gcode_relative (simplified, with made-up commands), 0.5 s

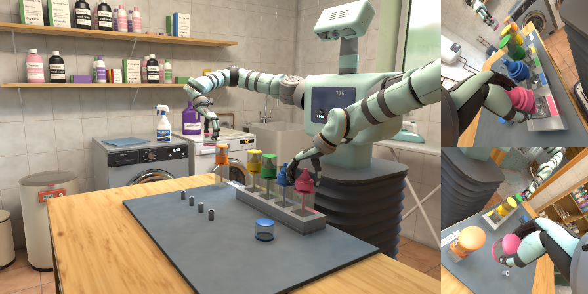R 398 -292 1089, 1 0 -100, -8 100 0, 41, tips 13 12 105, 18 65 105, 3 66 105. L 318 122 1008, 0 1 -100, -43 90 1, 54, tips 13 -6 105, 18 -73 105, 3 -74 105. Base. Camera 979 761 1284, -50 -84 -19, -86 51 0

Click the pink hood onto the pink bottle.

T1 G91 G1 X-48.4 Y88.7 Z26.0 A-0.3 B0.1 C18.9 S26.7
T2 G91 G1 X-0.8 Y0.1 Z-0.2 A-0.3 B0.0 C-8.3 S32.2
T2 M100 (thumb) 0.7 -14.5 -0.8
T2 M100 (index) 0.0 10.3 -0.7
T2 M100 (middle) 0.9 7.9 -0.9
